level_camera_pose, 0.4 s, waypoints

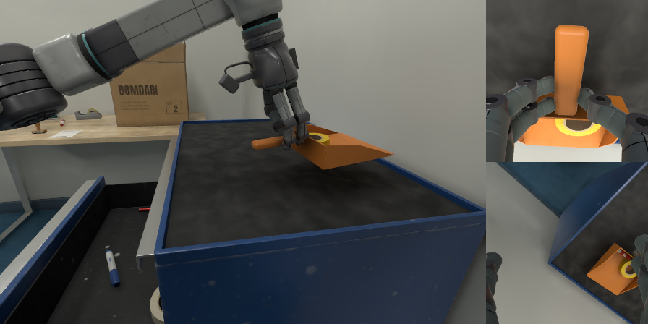R 189 -102 190, 0 100 0, -83 0 56, 126, tips 0 -75 146, 12 74 147, -12 74 147. L 78 113 407, 30 95 9, -28 1 96, 17, tips 0 17 145, 12 -17 146, -12 -17 146. Camera 1159, 0 37 93, 100 -1 0
R547474298500600500417500556126t500500500i500500500m500500500 L519528352530595509472501596017t500500500i500500500m500500500

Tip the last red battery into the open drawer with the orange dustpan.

L514527351530595510465501594003t500469483i500527487m500526487
